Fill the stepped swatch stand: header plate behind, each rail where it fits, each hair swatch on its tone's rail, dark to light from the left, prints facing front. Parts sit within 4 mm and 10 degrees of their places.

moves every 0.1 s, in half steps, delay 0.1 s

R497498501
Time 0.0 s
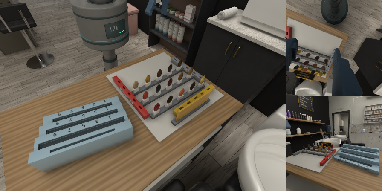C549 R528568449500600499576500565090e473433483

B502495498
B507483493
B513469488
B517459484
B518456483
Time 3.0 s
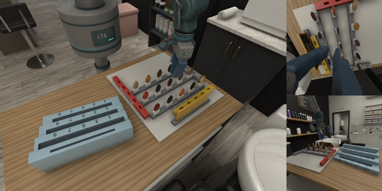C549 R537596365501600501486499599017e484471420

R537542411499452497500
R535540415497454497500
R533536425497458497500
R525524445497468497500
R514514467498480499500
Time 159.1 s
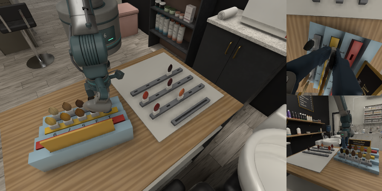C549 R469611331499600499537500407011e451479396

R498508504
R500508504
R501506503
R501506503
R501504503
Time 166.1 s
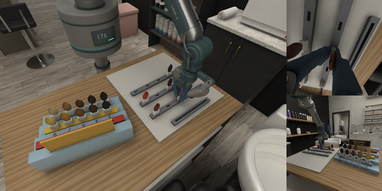C549 R548627358500600499557500418011e495503412

R496462500
R478450491
R456450482500502500500
R435446469500504500500
R422446464500504500500
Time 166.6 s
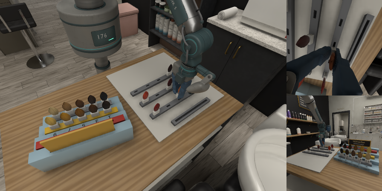C549 R543618356500600499557499418011e492495411

R415448459500504500500
R413450458500504500500
R411454459500506500500
R411456459
R411456459501504503500
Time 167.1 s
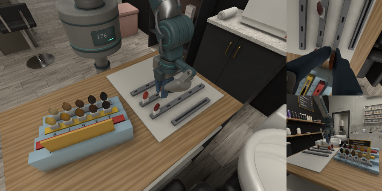C549 R522605345501600499553499415011e478482407

R412456457501506503500
R411458459499506502500
R413456460500504500500
R413456460500504500500
R413458458499506502500
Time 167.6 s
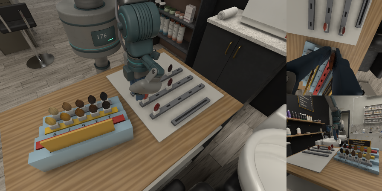C549 R498594333501600499549499413011e464474403

R412462457499506502500
R412466457499504502500
R410476456500504500500
R407488458500506500500
R405496457499506502500
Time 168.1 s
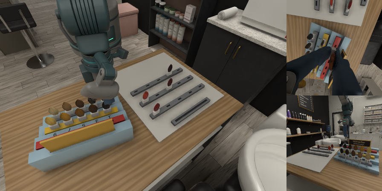C549 R474585321500600499546499411011e450472400

R405496457499506502500
R407496458
R407494458500506500500
R407498458499506502500
R410502456499504502500
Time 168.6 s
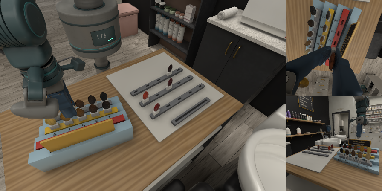C549 R448585308500600500541500409011e437479393

R422522464499504502500
R438544472497504501500
R467568486
R490578498
R502564505
